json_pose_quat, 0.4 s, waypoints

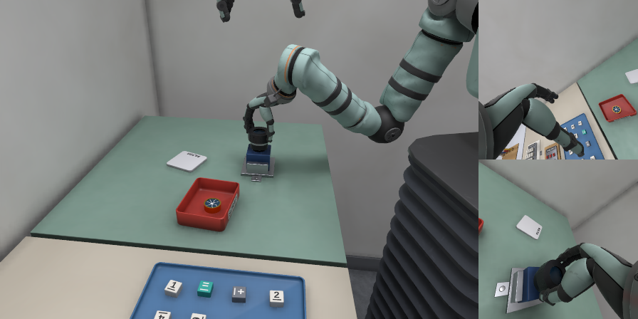R 413 -324 98, -1 -1 -100, 54 -84 0, 53, tips 12 6 105, 18 72 106, 2 70 105. L 463 -70 397, 0 0 -100, -100 0 0, 81, tips 13 10 103, 18 -89 104, 3 -90 105. Base. Camera 558 409 448, -11 -86 -49, -99 13 0
{"right": {"position": [0.413, -0.324, 0.098], "rotation": [0.002, 0.959, 0.283, -0.005], "gripper": 0.053, "thumb": [0.012, 0.006, 0.105], "index": [0.018, 0.072, 0.106], "middle": [0.002, 0.070, 0.105]}, "left": {"position": [0.463, -0.070, 0.397], "rotation": [0.001, 0.707, -0.707, -0.001], "gripper": 0.081, "thumb": [0.013, 0.010, 0.103], "index": [0.018, -0.089, 0.104], "middle": [0.003, -0.090, 0.105]}, "base": [0.000, 0.000, 0.000]}

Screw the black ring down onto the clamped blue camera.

{"right": {"rotation": [0.001, 0.750, 0.662, -0.001], "gripper": 0.065, "thumb": [0.013, 0.001, 0.105], "index": [0.018, 0.078, 0.106], "middle": [0.003, 0.078, 0.106]}, "left": {"position": [0.462, -0.071, 0.397], "rotation": [0.001, 0.707, -0.707, -0.002]}}
